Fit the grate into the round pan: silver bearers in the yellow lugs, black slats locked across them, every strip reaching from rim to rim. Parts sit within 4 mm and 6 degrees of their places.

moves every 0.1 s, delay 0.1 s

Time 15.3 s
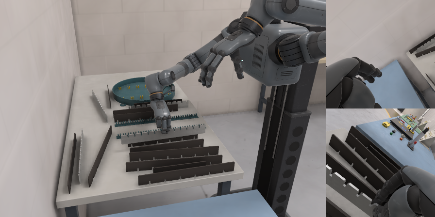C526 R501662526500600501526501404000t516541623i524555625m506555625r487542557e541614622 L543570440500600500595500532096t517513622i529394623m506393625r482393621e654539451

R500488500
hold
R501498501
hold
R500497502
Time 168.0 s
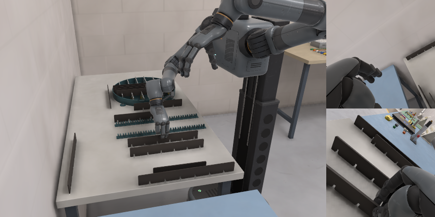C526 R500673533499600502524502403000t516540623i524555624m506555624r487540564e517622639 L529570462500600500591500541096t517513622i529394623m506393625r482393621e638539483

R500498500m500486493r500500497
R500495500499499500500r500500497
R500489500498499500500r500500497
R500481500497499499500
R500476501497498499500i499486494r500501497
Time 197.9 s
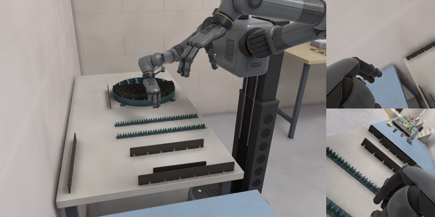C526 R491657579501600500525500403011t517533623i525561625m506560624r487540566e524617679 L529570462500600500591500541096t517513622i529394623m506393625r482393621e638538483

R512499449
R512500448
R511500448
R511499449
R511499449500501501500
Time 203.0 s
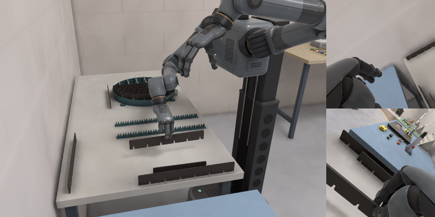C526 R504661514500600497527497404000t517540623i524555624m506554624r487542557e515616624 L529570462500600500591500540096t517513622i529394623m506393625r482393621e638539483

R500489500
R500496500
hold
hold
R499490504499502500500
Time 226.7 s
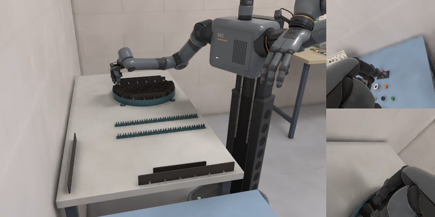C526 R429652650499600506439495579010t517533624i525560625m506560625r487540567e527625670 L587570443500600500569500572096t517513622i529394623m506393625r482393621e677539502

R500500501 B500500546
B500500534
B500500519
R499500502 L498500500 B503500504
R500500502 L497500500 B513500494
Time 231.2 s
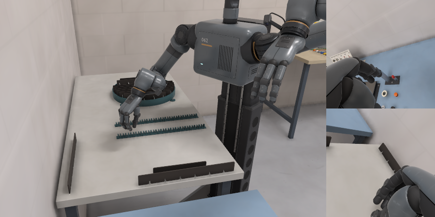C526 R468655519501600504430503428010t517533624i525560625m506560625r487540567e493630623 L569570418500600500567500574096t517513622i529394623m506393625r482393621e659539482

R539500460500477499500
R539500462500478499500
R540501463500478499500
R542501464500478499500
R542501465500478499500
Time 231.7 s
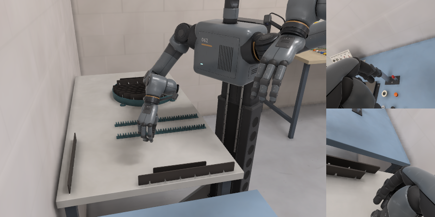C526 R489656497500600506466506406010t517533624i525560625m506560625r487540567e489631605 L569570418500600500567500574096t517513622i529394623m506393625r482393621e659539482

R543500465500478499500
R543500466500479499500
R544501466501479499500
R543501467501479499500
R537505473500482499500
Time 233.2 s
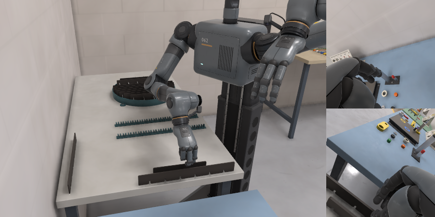C526 R523663470498600508524509403010t517533624i525560625m506560625r487540567e492627574 L569570418500600500567500574096t517513622i529394623m506393625r482393621e659539482

R499511496
R499512496500500501500
R499512496
R500511498
R500510500
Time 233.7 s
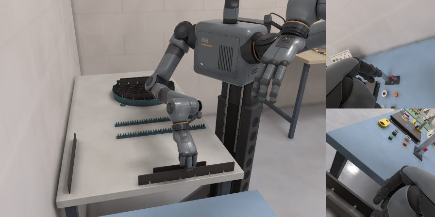C526 R522669468497600509524509403010t517533624i525560625m506560625r487540567e494628573 L569570418500600500567500574096t517513622i529394623m506393625r482393621e659539482

R500509500
R500509500
hold
hold
hold
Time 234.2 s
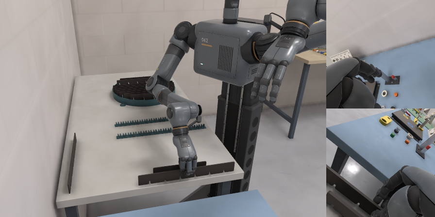C526 R522673468497600508524509403010t517533624i525560625m506560625r487540567e495628573 L569570418500600500567500574096t517513622i529394623m506393625r482393621e659539482

hold
Rt500506500i499494500m500495500
hold
Rt500506500i499493500m500494500
Rt500501499i500497499m500494499
Rt501511496i499493497m500496498r500500499
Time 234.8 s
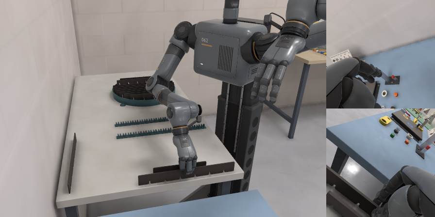C526 R522673468497600508524509403001t516537624i524555626m506555625r487540567e495628573 L569570418500600500567500574096t517513622i529394623m506393625r482393621e659539482

Rt503522491i499489495m500493495r500500497
Rt504531486i499485493m500489493
Rt504529487r500500497
Rr500500497
Rr500500497
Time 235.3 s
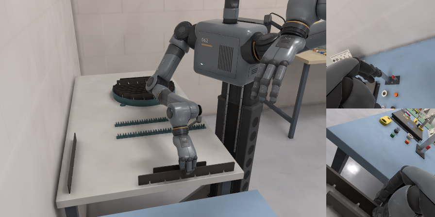C526 R522673468497600508524509403000t516540623i524554625m506554624r487540563e495628573 L569570418500600500567500574096t517513622i529394623m506393625r482393621e659539482

Rr500500497
hold
Rr500501497
hold
R500498501499500500500
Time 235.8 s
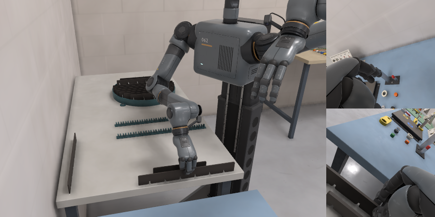C526 R522673468497600508524509403000t516540623i524554625m506554624r487541559e495628573 L569570418500600500567500574096t517513622i529394623m506393625r482393621e659539482

R500495501498500500500t505527487i499484493r500501499
R500489501497499499500
R499481501494498498500
R499476502494498498500
R500471502495499499500
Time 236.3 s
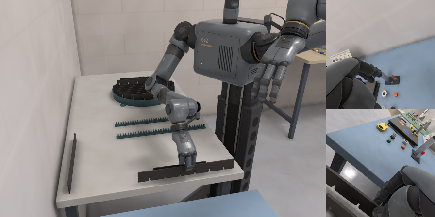C526 R522668468499600502526502403000t516540623i524555625m506554624r487542557e493629576 L569570418500600500567500574096t517513622i529394623m506393625r482393621e659539482

R500471501496499499500
R499476501497499499500
R500483500
R500491500
hold
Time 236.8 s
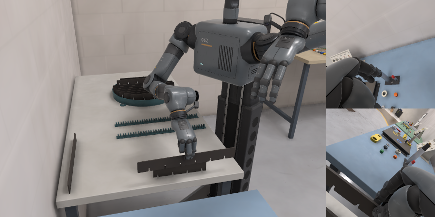C526 R522657469500600496527496404000t516540623i524555625m506554624r487542557e491628577 L569570418500600500567500574096t517513622i529394623m506393625r482393621e659539482

hold
R499490502e495496499
R497482505e492494500
R487482515
R476487526
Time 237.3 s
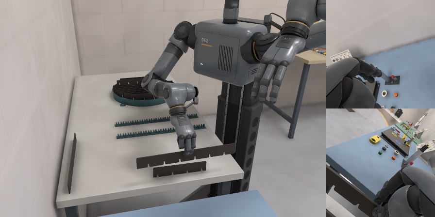C526 R521652470500600496528496404000t516540623i524555625m506554624r487542557e489626577 L569570418500600500567500574096t517513622i529394623m506393625r482393621e659539482

R468493535
R463496540500501500500
R463499541
R464499541500501500500
R464499541500503500500
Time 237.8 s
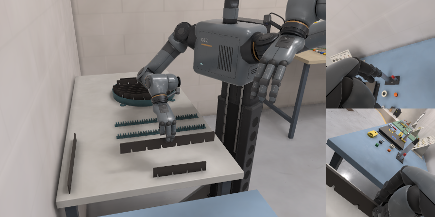C526 R503649490500600496526496404000t516540623i524555625m506554624r487542557e482625597 L569570418500600500567500574096t517513622i529394623m506393625r482393621e659539482

R464499541501504500500
R465500541501504500500
R465500542500505500500
R465499542500507500500
R465499543501509500500
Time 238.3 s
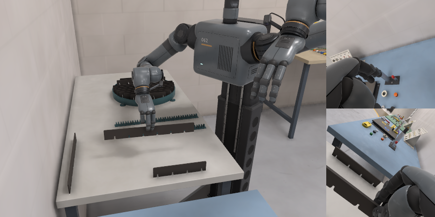C526 R486650510500600495520495402000t516540623i524555625m506554624r487542557e480618624 L569570418500600500567500574096t517513622i529394623m506393625r482393621e659539482

R467499543501510500500
R467500543501512500500
R469499543501515500500
R470499543501517500500
R472499543500518501500
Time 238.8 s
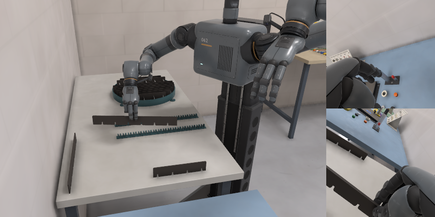C526 R468649534500600496498496400000t516540623i524555625m506555624r487542557e487607648 L569570418500600500567500574096t517513622i529394623m506393625r482393621e659539482

R474499542500518501500
R475499542501518500500
R476499542501519500500
R478499541501519500500
R479499541501518500500
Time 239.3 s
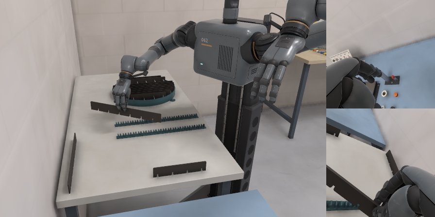C526 R453649560498600495462495408000t516540623i524555625m506554624r487542557e503601663 L569570418500600500567500574096t517513622i529394623m506393625r482393621e659539482

R481499540501518500500
R482499540501519500500
R484499540500519500500
R486499539500518501500
R487499539501518501500
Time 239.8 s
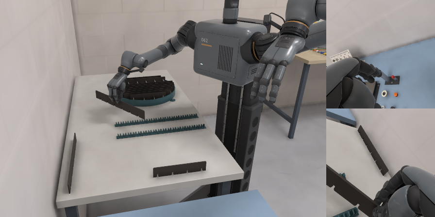C526 R443649581497600496433495426000t516540623i524555625m506554624r487542557e519601669 L569570418500600500567500574096t517513622i529394623m506393625r482393621e659539482

R488499538501519500500
R490499537501518500500
R492499537500518500500
R494499536500518500500
R494498536501518500500
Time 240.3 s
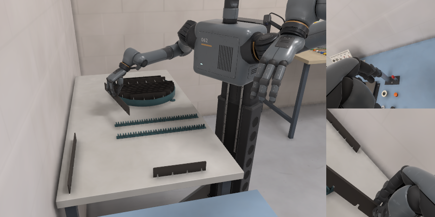C526 R437650602496600497412495453000t516540623i524555625m506555624r487542557e532604669 L569570418500600500567500574096t517513622i529394623m506393625r482393621e659539482

R496498536501518500500
R498499535500518500500
R499499534500518500500
R500498534501518500500
R501498533501518500500
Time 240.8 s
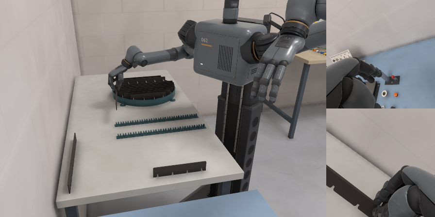C526 R435650622495600499401495486000t516540623i524555625m506554624r487542557e542608667 L569570419500600500567500574096t517513622i529394623m506393625r482393621e659539482

R503499533500518500500
R505498533500518501500
R506497532501518501500
R508498532501518500500
R509498532500518500500
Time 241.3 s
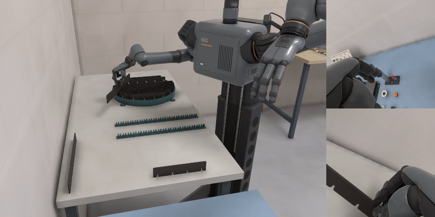C526 R437650638494600500402494517000t516540623i524555625m506554624r487542557e550611663 L569570419500600500567500574096t517513622i529394623m506393625r482393621e659539482

R510498531500518500500e510503495
R511498530501518500500t505526488i499483492r500501499
R514498530501518500500e509514485
R516498530500518500500e510517482
R517499528500518500500
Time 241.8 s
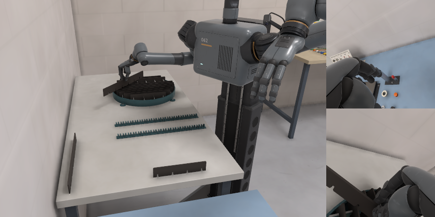C526 R443650658495600502415494553000t516540623i524554625m506554624r486543556e556616658 L569570419500600500567500574096t517513622i529394623m506393625r482393621e659539482

R518498528501518500500
R519498528501518500500
R519498528500518500500
R520498528500518500500
R521498528501518500500e506500496
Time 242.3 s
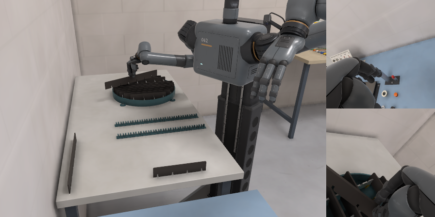C526 R452650672495600504436494577000t517540623i524555625m506554624r486543556e561620652 L569570419500600500567500574096t517513622i529394623m506393625r482393621e659539482

R522498528501518500500e506499497
R523498527500518500500e506495501
R522502526500517499500e506496501
R520506523501515499500e504500498
R512510514501510500500e503503496
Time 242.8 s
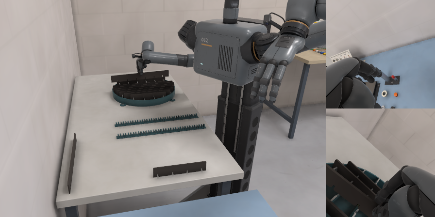C526 R464651688497600505465495594000t517540623i524555625m506554624r486543556e565619651 L569570419500600500567500574096t517513622i529394623m506393625r482393621e659539482

R504513504e501503496
R501509500e500502497
Re500500499
R500498499
hold
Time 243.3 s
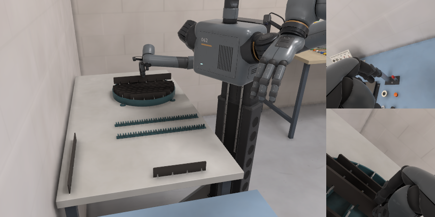C526 R467656691498600506474494596000t517540623i524555625m506554624r486543556e566620649 L569570419500600500567500574096t517513622i529394623m506393625r482393621e659539482

hold
hold
R500497499
R500497498
hold
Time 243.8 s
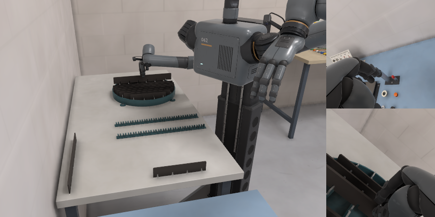C526 R467656691498600506473494596000t517540623i524555625m506554624r486543556e565620649 L569570419500600500567500574096t517513622i529394623m506393625r482393621e659539482

hold
R500498500
hold
R500499499
R500501498500501500500
R500503498
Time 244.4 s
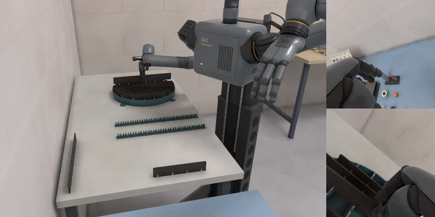C526 R467656691498600506473494596000t517540623i524555625m506554624r486543556e565620649 L569570419500600500567500574096t517513622i529394623m506393625r482393621e659539482

R499504498499501500500
R499503499
R500502500
R501502500
R501502500
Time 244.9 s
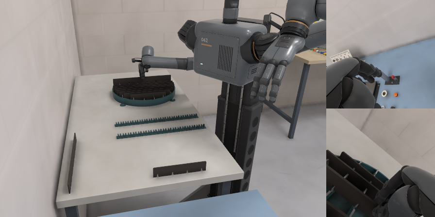C526 R466658690498600505475495597000t517540623i524555625m506554624r486543556e564621648 L569570419500600500567500574096t517513622i529394623m506393625r482393621e659539482

R501503499
R500504499
R500504500
R500503500
R501503499
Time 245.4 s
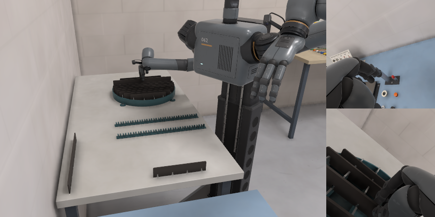C526 R466661691498600505475495597000t517540623i524555625m506554624r486543556e564622648 L569570419500600500567500574096t517513622i529394623m506393625r482393621e659539482

R501504499
R501504500
R500503500
R500503499
R500504499e500499501
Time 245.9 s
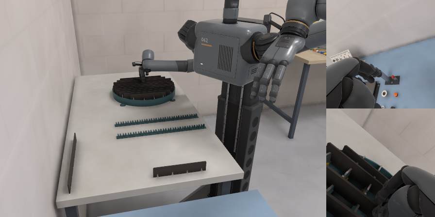C526 R466664691498600505475495597000t517540623i524555625m506554624r486543556e565623647 L569570419500600500567500574096t517513622i529394623m506393625r482393621e659539482

R501504500e500499502
R501502500e500500501
R501500499
hold
hold
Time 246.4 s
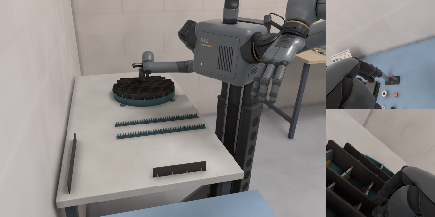C526 R466666691498600505475495597000t517540623i524555625m506554624r486543556e565623647 L569570418500600500567500574096t517513622i529394623m506393625r482393621e659539482

R500501500t502513495i499491497m500494497
Rt500501500i500499500m500499500
R500501500t500499500i500501500m500501500
Rt500499500i500501500m500501500
Rt500499499i500502499m500502499
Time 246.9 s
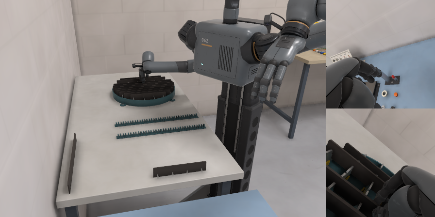C526 R466667691498600505475495597001t516538624i524556625m506556625r486543556e565623647 L569570418500600500567500574096t517513622i529394623m506393625r482393621e659539482

Rt500498500i500503500m500503500
Rt500495500i500505500m500505500r500498504
Ri500503500m500503500r500497506
R500495500m500501500r500498508
R500487501
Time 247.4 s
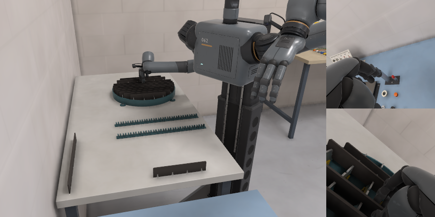C526 R466667691498600505475495597010t516533623i525561625m506561624r487540561e565623647 L569570418500600500567500574096t517513622i529394623m506393625r482393621e659539482

R499480499t501500500r500500504
R498476495
R493480483
R485489468500500499500r500500501e486506501
R480495457500499499500e480509500
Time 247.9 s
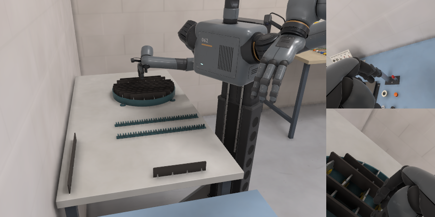C526 R465657687498600505475495597011t517533623i525561625m506560624r487540566e563622648 L569570419500600500567500574096t517513622i529394623m506393625r482393621e659539482

R478499453500498499500e478512497
R478500451499497500500e476513495
R478501451499495500500e476512495
R479501452499493499500e476510495
R480500451499491499500e477509495
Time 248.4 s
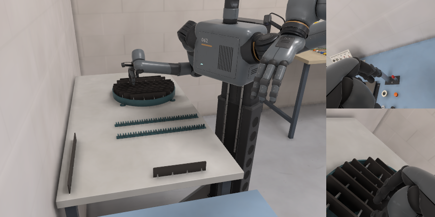C526 R454656662498600505470495595011t517533623i525561625m506560624r487540567e551628647 L569570418500600500567500574096t517513622i529394623m506393625r482393621e659539482

R480500451499488500500e479507495
R480500450499485500500e479506496
R481500450499484500500e479505497
R481500451499483500500e478504496
R482500451499483499500e477504495
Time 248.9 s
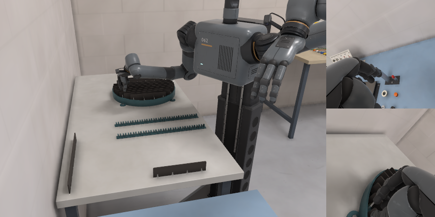C526 R442656631498600504445495584011t517533623i525561625m506560624r487540567e539632644 L569570418500600500567500574096t517513622i529394623m506393625r482393621e659539482

R482500450499483499500e476504493
R482501450499482500500e475504492
R483501450499483500500e475503491
R484500449499483500500e474503489
R484500449499483500500e474502487
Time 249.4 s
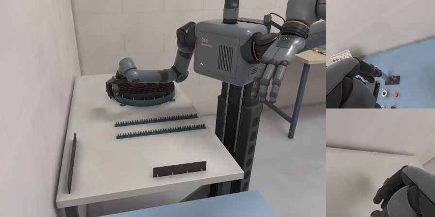C526 R433656606498600503423496564011t517533623i525561625m506560624r487540567e525634640 L569570418500600500567500574096t517513622i529394623m506393625r482393621e659539482

R485500449499483500500e474502485
R485500450499482500500e474501484
R485500449499482500500e474500482
R486499448499483500500e474499480
R487500449499483500500e475498479
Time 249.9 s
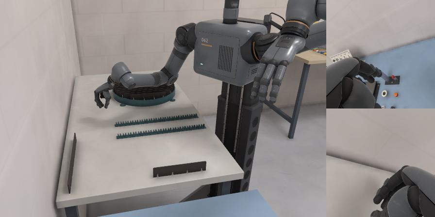C526 R423656575497600502406497533011t517533623i525561625m506560624r487540567e509635631 L569570418500600500567500574096t517513622i529394623m506393625r482393621e659539482

R487500448499483500500e476497478
R487500448499483500500
R488500448499482500500
R488500448499483500500
R488500448499485500500
